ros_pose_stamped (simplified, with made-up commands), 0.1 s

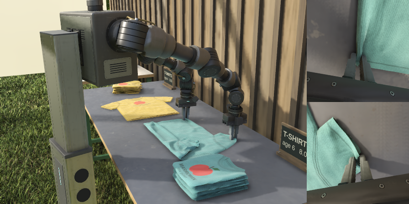R 625 -224 14, -4 1 -100, 97 -22 -5, 11. L 616 141 14, -5 1 -100, -97 24 5, 11. Base. Camera -521 -1296 673, 52 81 -29, 84 -55 -3
right_pose: {position: {x: 0.6253, y: -0.2244, z: 0.0142}, orientation: {x: -0.782, y: -0.623, z: 0.014, w: 0.018}}
right_gripper: {position: 0.0114}
left_pose: {position: {x: 0.6163, y: 0.1409, z: 0.0144}, orientation: {x: 0.618, y: -0.786, z: -0.018, w: 0.017}}
left_gripper: {position: 0.0106}
base: {forward: 0.0000, left: 0.0000, turn_left: 0.000}

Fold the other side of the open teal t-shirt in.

right_pose: {position: {x: 0.6192, y: -0.2239, z: 0.0100}, orientation: {x: -0.781, y: -0.624, z: 0.017, w: 0.022}}
right_gripper: {position: 0.0074}
left_pose: {position: {x: 0.6137, y: 0.1414, z: 0.0132}, orientation: {x: 0.618, y: -0.786, z: -0.018, w: 0.017}}
left_gripper: {position: 0.0076}
base: {forward: -0.0001, left: 0.0000, turn_left: 0.000}
